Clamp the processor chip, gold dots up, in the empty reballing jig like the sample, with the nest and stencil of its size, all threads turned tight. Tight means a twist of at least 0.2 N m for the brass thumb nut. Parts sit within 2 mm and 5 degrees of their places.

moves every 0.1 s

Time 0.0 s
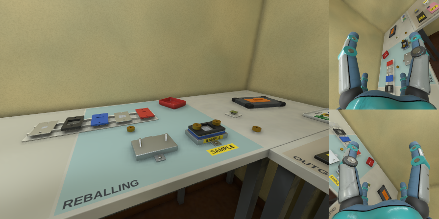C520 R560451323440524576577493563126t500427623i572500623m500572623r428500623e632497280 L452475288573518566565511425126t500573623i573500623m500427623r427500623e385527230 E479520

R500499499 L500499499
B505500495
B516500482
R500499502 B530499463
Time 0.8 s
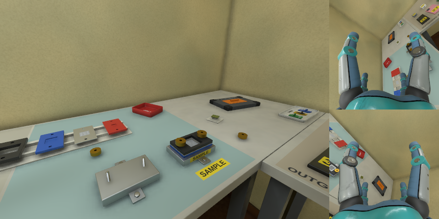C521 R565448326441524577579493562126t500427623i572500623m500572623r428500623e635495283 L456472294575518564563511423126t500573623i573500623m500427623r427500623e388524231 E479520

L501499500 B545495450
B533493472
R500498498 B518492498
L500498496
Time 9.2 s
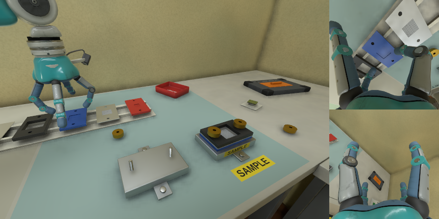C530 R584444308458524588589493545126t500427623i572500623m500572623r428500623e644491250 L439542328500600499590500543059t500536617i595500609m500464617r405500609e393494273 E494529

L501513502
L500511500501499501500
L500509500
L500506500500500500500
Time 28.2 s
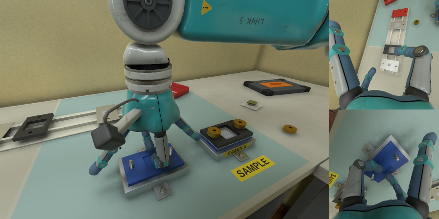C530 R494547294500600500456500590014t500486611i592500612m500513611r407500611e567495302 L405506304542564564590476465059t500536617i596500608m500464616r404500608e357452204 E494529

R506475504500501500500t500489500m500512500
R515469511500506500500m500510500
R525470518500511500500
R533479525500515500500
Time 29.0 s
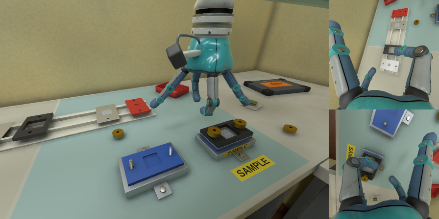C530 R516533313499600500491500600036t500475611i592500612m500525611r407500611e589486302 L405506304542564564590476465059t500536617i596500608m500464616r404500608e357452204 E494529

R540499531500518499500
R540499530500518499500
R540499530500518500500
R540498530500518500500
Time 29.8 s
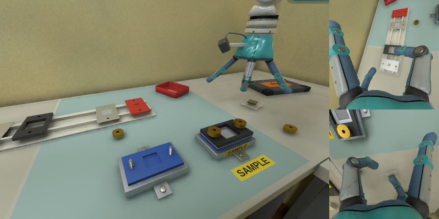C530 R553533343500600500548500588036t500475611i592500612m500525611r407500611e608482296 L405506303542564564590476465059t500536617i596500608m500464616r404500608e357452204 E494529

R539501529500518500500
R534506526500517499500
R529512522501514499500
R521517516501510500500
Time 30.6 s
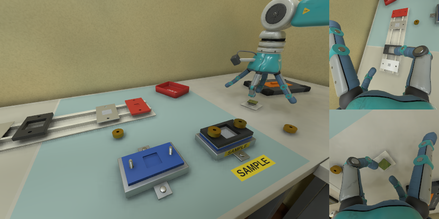C530 R569545356500600499569500572036t500475611i592500612m500525611r407500611e608486295 L405506304542564564590476465059t500536617i596500608m500464616r404500608e357452204 E494529

R500503499
hold
hold
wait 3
R500503500500499500500
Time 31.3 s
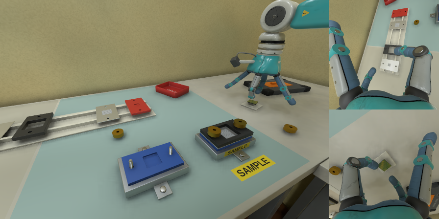C530 R569545356500600500569500572036t500475611i592500612m500525611r407500611e608486295 L405506304542564564590476465059t500536617i596500608m500464616r404500608e357452204 E494529

R500507500
R500509499501499500500
R500508499
R501506499
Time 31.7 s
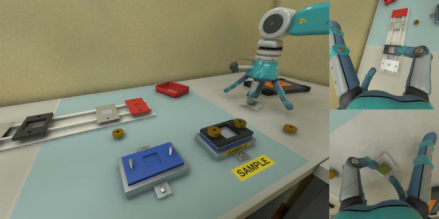C530 R569549356500600500568500573036t500475611i592500612m500525611r407500611e608488295 L405506304542564564590476465059t500536617i596500608m500464616r404500608e357452204 E494529

R500504499
R500502499
hold
hold
hold
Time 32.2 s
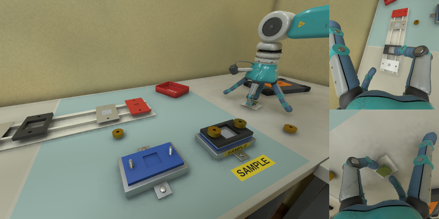C530 R569551356500600500568500573036t500475611i592500612m500525611r407500611e608489295 L405506304542564564590476465059t500536617i596500608m500464616r404500608e357452204 E494529

Rt500510500m500492500
Rt500502499m500498499
Rt500504498i502500498m500495498r499500499
Rt500503500i504500496m500495500r497500497
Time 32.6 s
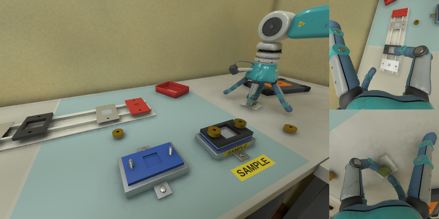C530 R569551356500600500568500573026t500480610i592500612m500520610r407500611e608489295 L405506304542564564590476465059t500536617i596500608m500464616r404500608e357452204 E494529

Rt500503501m500496501
Rt500503501m500496501
Rt500504500m500496500
Rt500501499i504500497m500498499r497500497
Rt500502497i502500499m500494496r499500499
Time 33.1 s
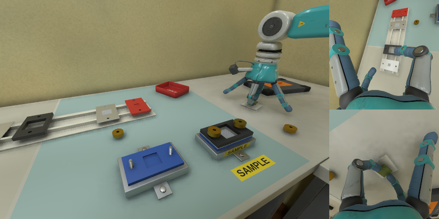C530 R569551356500600500568500573021t500483612i593500612m500517612r407500612e608489295 L405506304542564564590476465059t500536617i596500608m500464616r404500608e357452204 E494529

Rt500502497i498500501r502500501
Rt500504497i495500504m500493496r503500502
Rt500505498i495500504r503500502
Rr501500501
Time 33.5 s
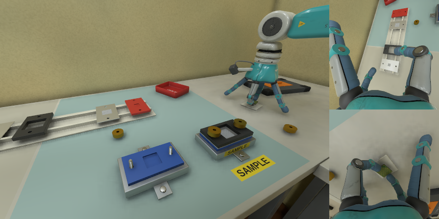C530 R569551356500600500568500573021t500483611i588500616m500517611r414500617e608489294 L405506304542564564590476465059t500536617i596500608m500464616r404500608e357452204 E494529

hold
hold
hold
R500497500
R500495500
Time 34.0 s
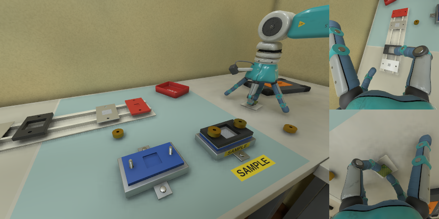C530 R569550356500600500568500573021t500483612i588500616m500517611r413500616e608489295 L405506304542564564590476465059t500536617i596500608m500464616r404500608e357452204 E494529

R500493499
R500489498i499500501r501500500
R498483498500499500500
R493473494500496500500
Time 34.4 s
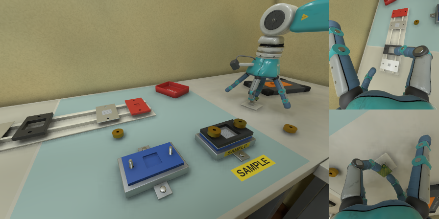C530 R569546356500600500568500573021t500483612i587500616m500517611r414500617e608487295 L405506303542564564590476465059t500536617i596500608m500464616r404500608e357452204 E494529

R486466488500493500500r504500502
R475469479499488500500r506500503
R465477472499483500500
R459487467500481500500
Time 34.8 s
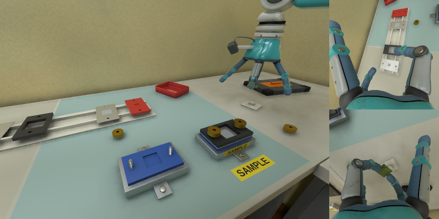C530 R559534348500600500554500584021t500483612i587500616m500517611r419500619e609482295 L405506304542564564590476465059t500536617i596500608m500464616r404500608e357452204 E494529

R457495465500481500500
R457499465500481500500
R457499466499481500500e484508507
R457499465499481500500e480509508
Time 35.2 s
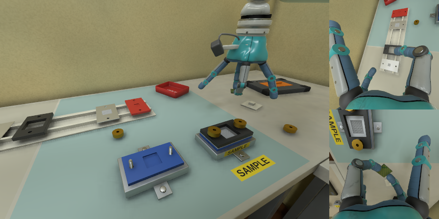C530 R541533332500600500527500596021t500483612i587500616m500517611r420500619e604483297 L405506304542564564590476465059t500536617i596500608m500464616r404500608e357452204 E494529

R457499465500482500500
R457499465500482500500
R457499465499481500500
R457499465499481501500
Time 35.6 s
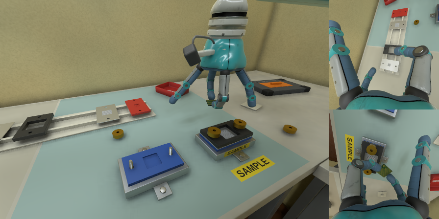C530 R522533317501600500499500600021t500483612i587500616m500517611r420500619e593486301 L405506304542564564590476465059t500536617i596500608m500464616r404500608e357452204 E494529

R457499465500481501500
R458500466500482500500
R459502467500482500500
R464507470500483500500
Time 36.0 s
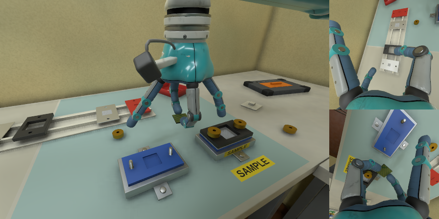C530 R504534301500600500472500596021t500483612i587500616m500517611r420500619e577487304 L405506304542564564590476465059t500536617i596500608m500464616r404500608e357452204 E494529

R470514475500486500500
R479519483500490501500
R487521489500494501500
R494520494500498500500
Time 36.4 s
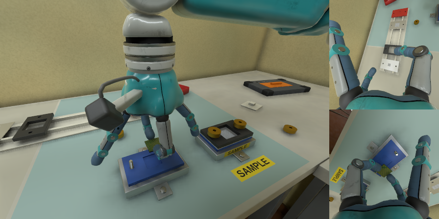C530 R494542293500600500456500590021t500483612i587500616m500517611r420500619e567491303 L405506304542564564590476465059t500536617i596500608m500464616r404500608e357452204 E494529

R498515497
R499508499
R500503500
hold
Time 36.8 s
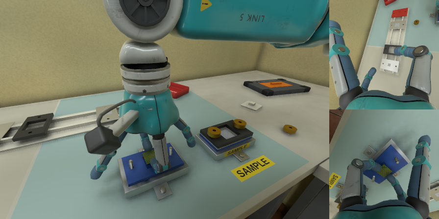C530 R494547292500600500456500590021t500483612i587500616m500517611r420500619e566494302 L405506304542564564590476465059t500536617i596500608m500464616r404500608e357452204 E494529

hold
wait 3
R500500499
R501501499500499500500
R501502499
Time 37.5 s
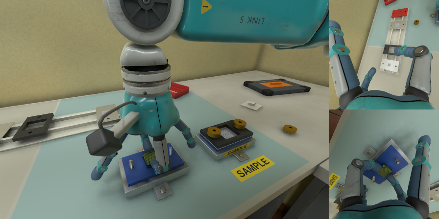C530 R494547292500600500456500590021t500483612i587500616m500517611r420500619e566494302 L405506304542564564590476465059t500536617i596500608m500464616r404500608e357452204 E494529

R500501500
R500501500
R500500499
R500500499
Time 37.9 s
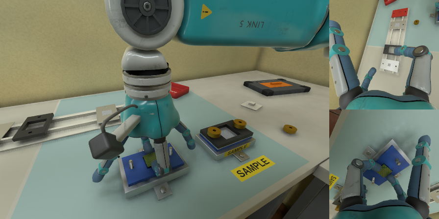C530 R494548293500600500455500590021t500483612i587500616m500517611r420500619e566495302 L405506304542564564590476465059t500536617i596500608m500464616r404500608e357452204 E494529

hold
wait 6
Rt500502498m500497498
Rt500499500m500499500
Rt500498500m500502500
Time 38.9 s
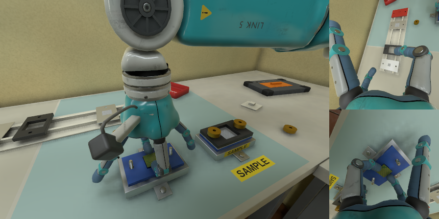C530 R494548292500600500455500590021t500483612i587500616m500517611r420500619e566495302 L405506304542564564590476465059t500536617i596500608m500464616r404500608e357452204 E494529

Rt500497500m500503500
Rt500495500i503500498m500506500r495500498
Ri506500496m500504500r490500494
Rt500498500i505500496r488500492
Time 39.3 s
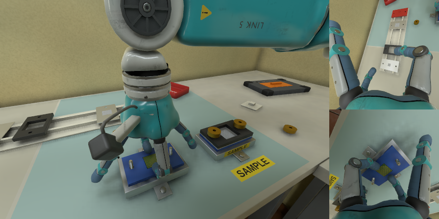C530 R494548292500600500455500590029t500479612i588500616m500520611r417500618e566495302 L405506304542564564590476465059t500536617i596500608m500464616r404500608e357452204 E494529

Ri504500497r490500493
R500497499r493500495
R500495499i503500497r496500497
R500492500i503500497
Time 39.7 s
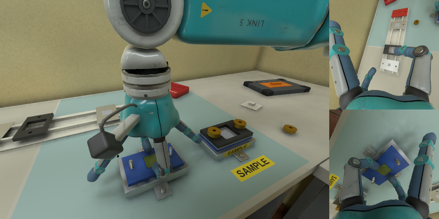C530 R494548292500600500455500590031t500477612i592500612m500522611r405500610e566494302 L405506304542564564590476465059t500536617i596500608m500464616r404500608e357452204 E494529

R500489500i503500497r499500499e501498501
R500490499i506500494e499500500
R500493499i507500494
R500495499
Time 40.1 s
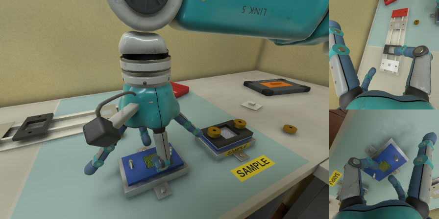C530 R494544292500600500455500590031t500477612i593500611m500522611r405500610e566493303 L405506304542564564590476465059t500536617i596500608m500464616r404500608e357452204 E494529

Ri503500497
Rr498500498
hold
hold
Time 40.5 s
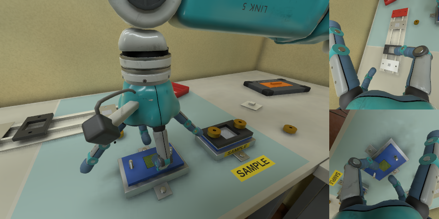C530 R494544292500600500455500590031t500477612i596500609m500522611r405500610e566493303 L405506304542564564590476465059t500536617i596500608m500464616r404500608e357452204 E494529

R502486500 L510502505498498498500t500498499m500502500
R505472501 L520506511496496496500t500496499i498500502m500506499r502500502
R514463505500502500500 L527508518494494495500t500499498i500500501m500502498r499500500
R524460509500504501500e525471506 L532509521491492496500t500499500m500502499r501500500
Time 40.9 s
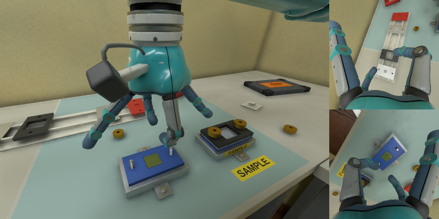C530 R498532294500600500457500590031t500477612i596500608m500522611r405500610e569488304 L414510310542566562591468473053t500533615i596500609m500467615r404500609e355468212 E494529

R533467512503508504500e538471503 L533508521487492500500t500497499i498500502m500505498r502500502
R538475513506512507500e550482497 L531507519484492502500t500501501i501500499m500500499r499500499
R541482513508513510500e556493490 L530507518484492503500t500501499m500498500r497500497
R542487514508513511500e559498484 L530507518484492504500r497500497
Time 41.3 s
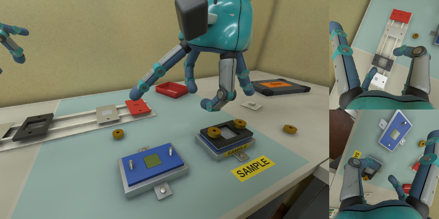C530 R512523300490599508472489595031t500477612i596500608m500522611r405500610e589479303 L426514317535578552593466490052t500533615i595500610m500468614r406500610e360482236 E494529

R542488514507513511500e558497479 L529507518484492505500
R541488514507513512500e557502473 L529508518485491505500r497500497
R541488514507513513500e557504466 L529509517486491505500
R542488514507512513500e555500460 L529510517486491505500
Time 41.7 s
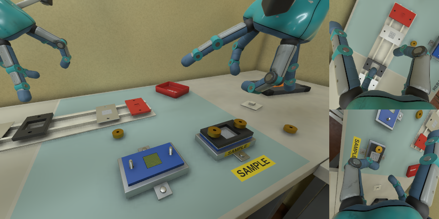C529 R532519306474593524500475597031t500477612i596500608m500522611r405500610e614481288 L440520328523592533596473509054t500534614i595500610m500466615r406500610e372486262 E494529

R542488514506512513500 L528513517486491506500
R541488514505512514500 L526516516486490506500
R541488514505511514500 L524518515486490506500
R541488514505511514500 L523521514487490507500
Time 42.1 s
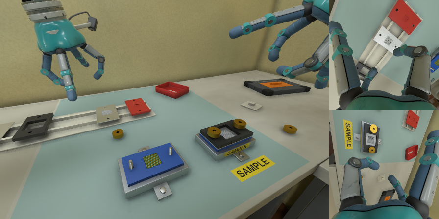C530 R549512315459584536520470593031t500477612i596500608m500522611r405500610e636475271 L450527334510598514594486531054t500534614i595500610m500466615r406500610e391485275 E494529

R541487514504510515500 L520525512488490508500
R540488514504510516500 L516527510489491507500
R538489513503509515500 L510527507492494505500
R534489511503508514500 L506524504497497503500
